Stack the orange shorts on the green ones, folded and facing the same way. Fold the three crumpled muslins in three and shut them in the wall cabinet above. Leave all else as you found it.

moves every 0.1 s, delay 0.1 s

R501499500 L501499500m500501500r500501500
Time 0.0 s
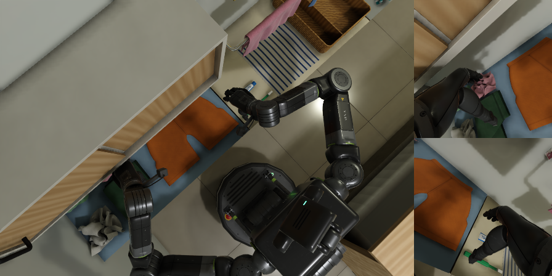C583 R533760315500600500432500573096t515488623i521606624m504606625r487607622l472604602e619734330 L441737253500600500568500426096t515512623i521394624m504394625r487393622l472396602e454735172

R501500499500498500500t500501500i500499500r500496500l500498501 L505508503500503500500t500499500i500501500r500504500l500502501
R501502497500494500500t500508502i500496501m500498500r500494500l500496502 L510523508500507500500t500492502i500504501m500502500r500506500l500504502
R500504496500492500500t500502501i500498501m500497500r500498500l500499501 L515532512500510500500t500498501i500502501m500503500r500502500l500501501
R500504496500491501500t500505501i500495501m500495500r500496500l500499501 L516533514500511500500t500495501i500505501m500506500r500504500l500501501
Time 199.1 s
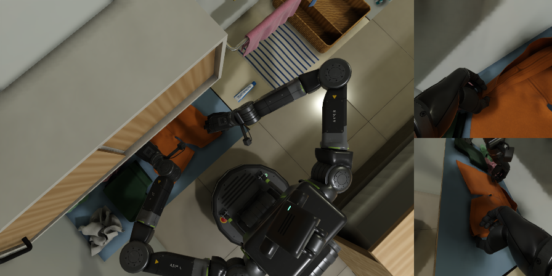C583 R515787298495600499401495486029t515527623i521569624m504572625r488570622l472572609e607708329 L440784282473594522572535440018t516467622i521435624m504432625r487434621l473433610e447727183

R499500499t502518494i500489498m500492499r500496500l500496500 L500498500t501493498i500506499r500503500l500503500
R499499499500500501500i500490498m500493499r500495500l500495500 L500498501m500503500r500503500l500503500
R499499499i499492498m500494499r500494500l500495500 Lt500495499i500506499m500503500r500503500l500503500
R499499499500501501500t500506498m500495499r500494500l500495500 Lt500494498m500503500r500503500l500503500
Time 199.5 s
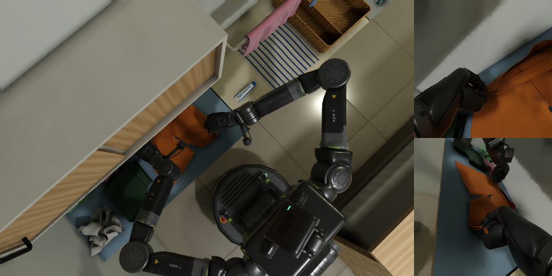C583 R514787298493600499401493486001t517546618i521560623m504563623r488566622l472567609e608709329 L439784283473594522572535440002t517456620i521441623m504438623r487438621l473436610e447727183

R499499498500500501500t501507498i499491498l500496500 L500499500t500493498i499507499m500503500r500503500l500503500
R499499499500500501500t501508498m500496500r500497500l501497500 L499499501i499507498m500503500r500503500l500503500
R499499499500500501500t501511496i500488496m500496499r500497500l501497500 Lt501490496i499509497m500503499r500503500
R499500499t502513494i500486495m500495499r500497500l500497500 L500499500i500510497m500503500r500503500l500503500
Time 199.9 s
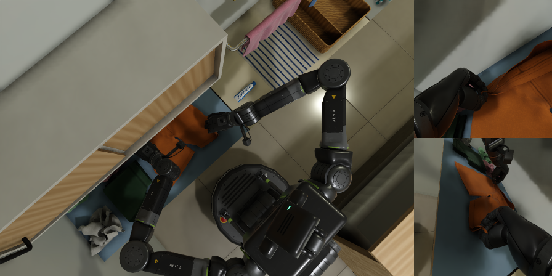C583 R513787298491600499401491487000t516546619i520560625m504560624r488559622l472561609e608709329 L439784283473594522572535440000t516456620i520442624m504442623r487442621l473440610e447727184

R499500499500500501500t502514494m500494499r500497500l500497500 L500499500t502487494i500511496m500503499
R499500499t502515493i499485495m500494498 L499499500t502483492i500513495m500504499
R499500499500500501500m500494498r500498500 L499499500t502482492i499514495m500505499r500501500l500501500
Rt502516492i499483494m501493497r500498500l500498500 Lr500501500
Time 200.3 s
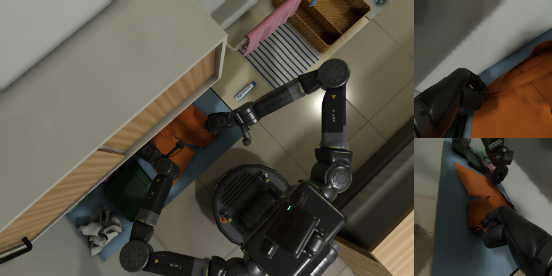C583 R513787297490600499401490487000t517546620i520560625m504558624r488557622l472558609e608710329 L438784283473594522572535440000t516455620i521442625m504444623r487445621l472443610e447727184

L500499500t502482491i499516494m501505498r500502500l500502500
Rt502517492r500498499 Lt502481491i499517494m501505498r500502500l500502500
Lr500502500
Ri500483493m500493497l500499500 Lt502480490i499517493m500506498l500502500
Rr500499500 Lr500502500
Lt503479490i500518493
hold
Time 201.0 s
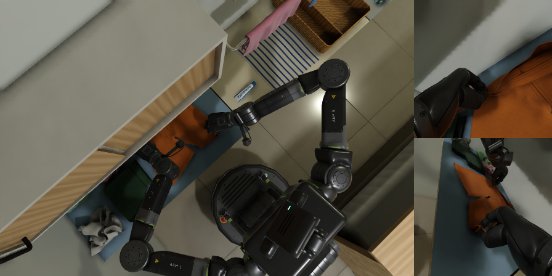C583 R512787297489599499401489487000t517546620i521560625m504558624r488555622l472555609e608710329 L438784284473594522572535440000t516454621i520443625m504445624r487448621l472446610e447727184

Rt501518491r500499500 Ll500501500
Lt502479489m501506497r500501500
R500499499 L500498499i497519492m501507497l500501500
R501497499 L498493501499500499500
R501495499i498482493 L496487502
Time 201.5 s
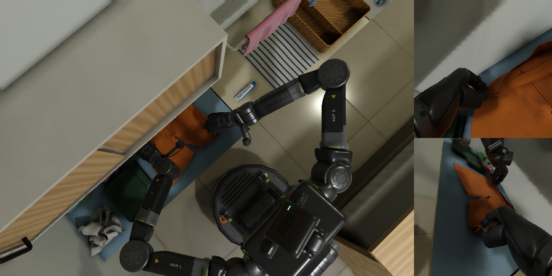C583 R512787297489599499401489487000t517546620i522560625m504558624r488554622l472555609e608710329 L438784284473594522572535440000t517454622i522443626m504446624r487450622l472448610e447727184

R501493500 L496485503499500499500t502478489
R501492500i499482493m500493497 L495486504499500498500
R502492500r500499500 L494489506498501498500
R502492500500500501500m501493497 L493493507498501498500r500501500l500501500
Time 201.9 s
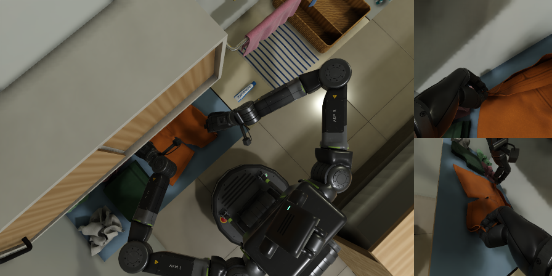C583 R512785298490599499401490487000t516546620i520560626m504557624r488554622l472555609e608709329 L436779285476595520573532440000t516454622i521442626m504447624r487450621l472448610e447724185

R503492501 L493495508498502498500i499520492
R504491501500500501500m501493497 L492495509498502497500
R505491502500500502500e508494498 L491495510498502497500e502493509
R506492502 L491496511498503497500
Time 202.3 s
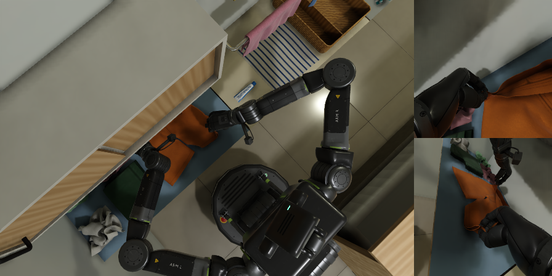C583 R513782298489599499402489487000t517546620i521560626m504557624r487554622l472555609e611707329 L433777288479596518573528437000t516454622i520443626m504447624r487451621l472449610e447722187

R507493502499500501500l500499500 L491497511497503497500
R507494502 L492498510497503497500
R506494502500500501500 L493499510497503497500
R506494502e509502499 L494500511497503497500
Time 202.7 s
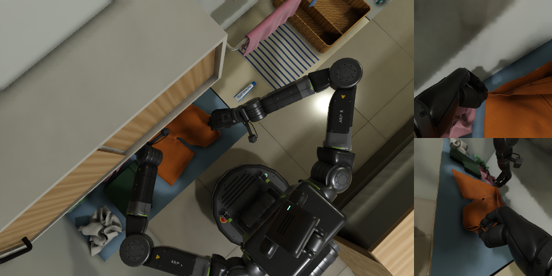C583 R516779299487599498402487487000t517546620i521560626m504557624r487554622l472554609e615705328 L429776294485598514571521433000t516454622i519443626m504447624r487451621l472449610e449720191

R507494502e509506499 L495503511497503497500
R507495502e511507500 L496505511497503496500
R508496502e509503499 L496507510496503496500e506503517
R507496502 L497507510497503497500
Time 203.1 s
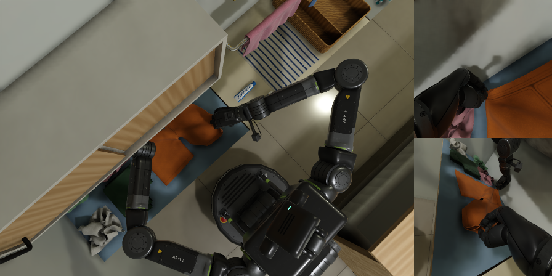C583 R518777301486599498402486487000t517546620i521560626m504557624r487554622l472554609e620707328 L427778298490599510569515429000t516454622i519443626m504447624r487451621l472449610e450720197

L498503507
L500503501499500499500
R500499499
hold
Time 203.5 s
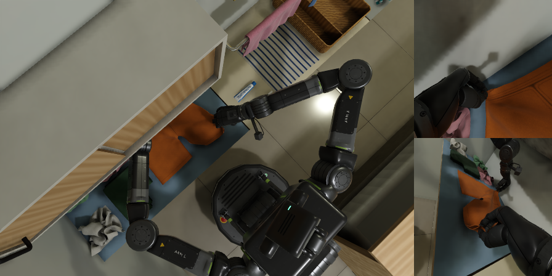C583 R520776301486599498402486487000t517546620i521560626m504557625r487554622l472554609e622707327 L426780302494600507567509427000t516454622i519443626m504447624r487451621l472449610e452721202

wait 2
L500498498
hold
L499498498
hold
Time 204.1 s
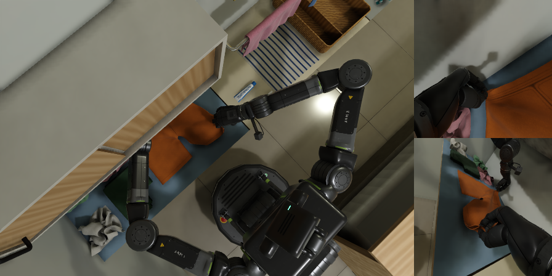C583 R520776301486599498402486487000t517546620i521560626m504557625r487554622l472554609e622707327 L426780301494600506567509427000t516454622i519443626m504447624r487451621l472449610e452721202

hold
hold
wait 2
R506499501 L506501500
R512499502 L511503502499500499500
